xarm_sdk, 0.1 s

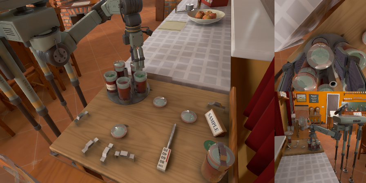R 599 127 124, 0 0 -100, 71 -70 0, 69. Base. Camera 888 -457 504, -34 67 -66, 91 40 -7
arm.set_servo_cartesian([598.9, 126.6, 124.4, 179.9, -0.1, 45.6])
arm.set_gripper_position(486)
base.move(0.0, 0.0, 0.0)

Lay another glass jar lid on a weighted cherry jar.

arm.set_servo_cartesian([598.9, 126.6, 130.4, 179.9, -0.2, 45.7])
base.move(-0.2, 0.1, 0.0)
